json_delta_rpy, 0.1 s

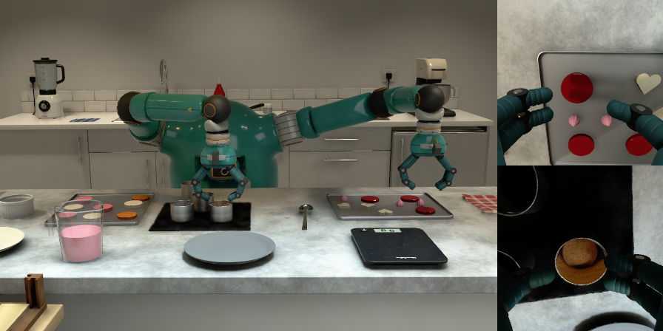R 568 25 57, 1 1 -100, 12 99 1, 48, tips 0 -34 133, 12 31 131, -12 31 131. L 517 566 73, 1 0 -100, -2 -100 0, 54, tips 0 36 133, 12 -35 134, -12 -35 134. Base. Camera 2003 127 448, -98 -2 -21, -2 100 -1

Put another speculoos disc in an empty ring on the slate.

{"right": {"position": {"x": -0.2, "y": -5.9, "z": 4.6}, "grip": 0.42}}
